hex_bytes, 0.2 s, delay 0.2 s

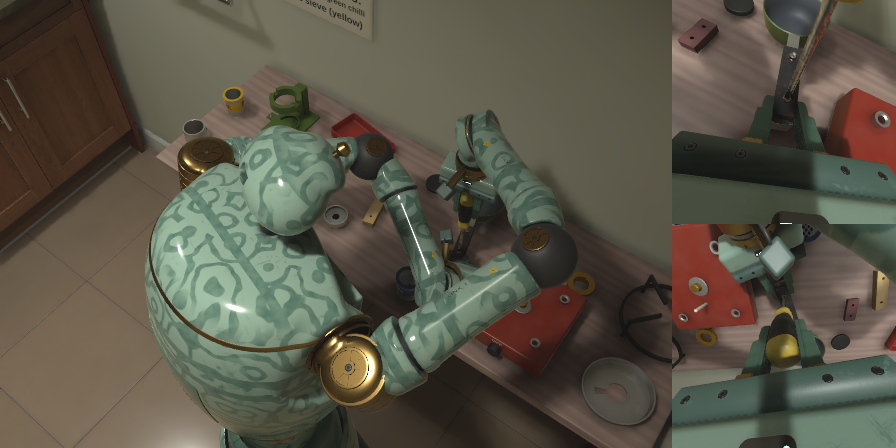R 212 1093 834, 1 100 1, -87 0 50, 28. L 208 1255 823, 31 61 73, 92 0 -39, 25. Base. Camera 1308, -3 81 59, 100 4 0

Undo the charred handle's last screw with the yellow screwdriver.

80280C7A67F57FB86FFEE800800800800800800FFF800800800
